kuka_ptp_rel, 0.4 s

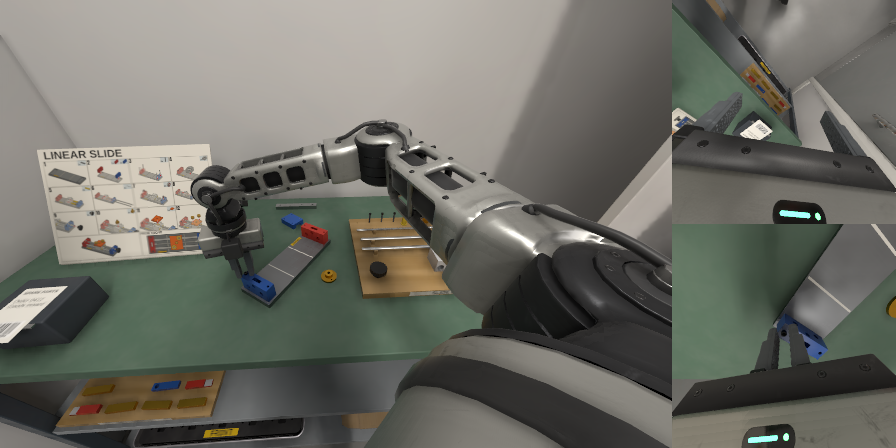R joints 94 31 -104 85 -85 79 79, 501 -146 63, 0 0 -100, -44 -90 0, 15. L joints -36 133 53 96 125 -94 39, 420 262 301, 0 0 -100, 0 100 0, 110. Torso joints 439. Base. Head -43 36. Camera 104 -60 447, 59 -55 -59, -68 -73 0

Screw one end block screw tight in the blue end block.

R: PTP_REL {A1 -1.50, A2 0.23, A3 1.65, A4 -0.05, A5 -1.30, A6 0.62, A7 -49.51}
L: PTP_REL {A1 -0.20, A2 -0.19, A3 -0.16, A4 0.43, A5 -0.25, A6 0.43, A7 0.14}
SET_torso({t1 3.3})
